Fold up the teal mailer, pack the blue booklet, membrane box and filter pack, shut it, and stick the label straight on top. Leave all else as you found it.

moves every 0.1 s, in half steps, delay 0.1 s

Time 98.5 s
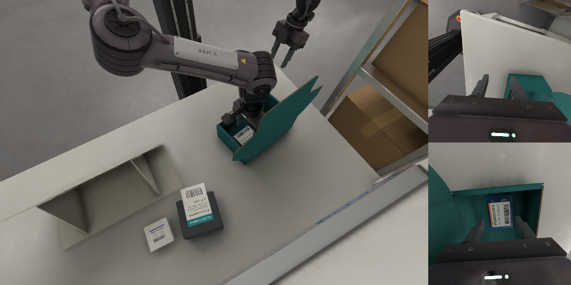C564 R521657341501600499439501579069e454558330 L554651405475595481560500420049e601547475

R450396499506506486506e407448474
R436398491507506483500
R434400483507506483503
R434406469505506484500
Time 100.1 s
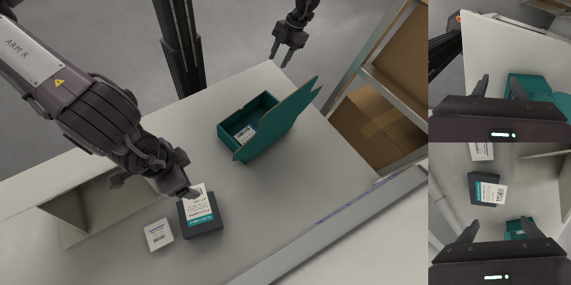C564 R474632284521598506455504589096e410545330 L554651405475595481560500420049e601547475

R435572433497506515503
R419564445493506517500e542518489
R403552458493506517503
R389536479494508519500
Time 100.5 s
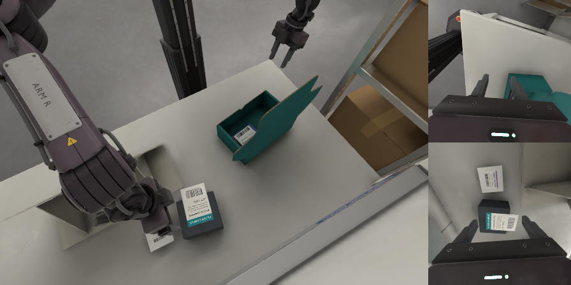C564 R458647269510599503459502591102e418549328 L554651404475595481560500420049e601547475

R392524496494508519500
R431510502495504512500
hold
hold
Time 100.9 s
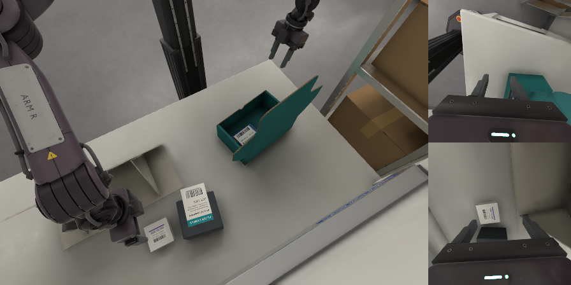C564 R440652267500600500463500593102e413550330 L553651405476595481560500420049e601547475

hold
R502498504
hold
hold
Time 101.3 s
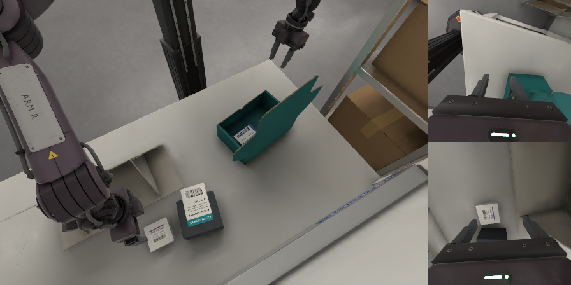C564 R440652267500600500462500593102e413550330 L554651405475595481560500420049e601547475

R498496505
hold
hold
hold
